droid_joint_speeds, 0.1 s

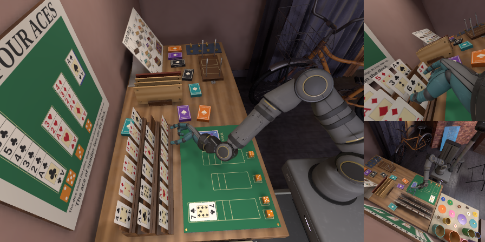R joints 57 51 47 113 20 -64 39, 602 -204 915, 97 1 -23, 1 -100 0, 40, tips 13 3 105, 13 75 106, 5 36 63. Torso joints 494. Base. Camera 560 235 1524, 1 -64 -77, -100 4 -4

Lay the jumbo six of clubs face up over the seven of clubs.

[0.02, 0.00, 0.01, 0.01, -0.03, 0.00, 0.05, 0.50, 0.000, 0.000, 0.000, 0.000, 0.000, 0.000, 0.000, 0.000, 0.000, 0.000, 0.000, 0.000, 0.00]
